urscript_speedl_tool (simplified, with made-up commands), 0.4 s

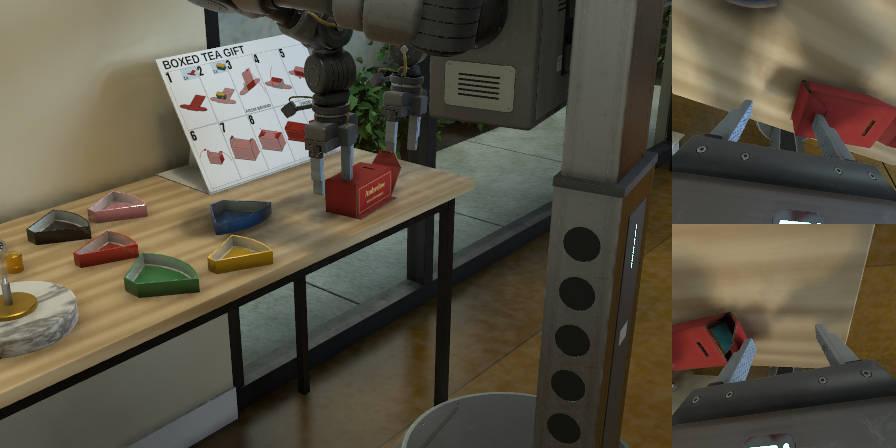R 129 550 1749, -7 99 -10, 55 13 83, 84. L -16 544 1528, 1 100 1, 55 -1 83, 84. Base. Camera 624, -1 38 92, 100 2 0

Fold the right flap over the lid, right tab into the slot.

right: speedl(in_tool([0.001, -0.006, 0.013, -0.03, 0.00, 0.00]), a=5)
right: rq_move(61)
left: speedl(in_tool([0.000, 0.000, 0.000, 0.00, 0.00, 0.00]), a=5)
left: rq_move(59)
set_base([0.000, 0.000, 0.000])
